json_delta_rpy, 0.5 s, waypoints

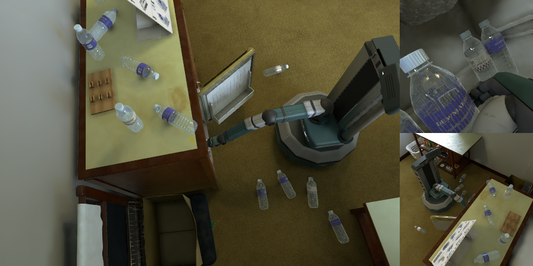R 915 107 288, 69 65 -31, 68 -73 -1, 73, tips 15 2 124, 21 90 125, 4 91 125. Base. Camera 716 630 2001, 7 -36 -93, -99 11 -12

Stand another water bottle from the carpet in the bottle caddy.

{"arm": {"position": {"x": -55.2, "y": -33.5, "z": 10.5}, "rotation": {"roll": -3.0, "pitch": 2.0, "yaw": -1.4}, "grip": 0.75, "thumb": {"thumb_x": -0.3, "thumb_y": 2.0, "thumb_z": 1.0}, "index": {"index_x": 0.1, "index_y": -0.1, "index_z": 0.0}, "middle": {"middle_x": 0.1, "middle_y": 0.1, "middle_z": -0.1}}, "base": {"forward": -0.1, "left": 0.0, "turn_left": 0.0}}
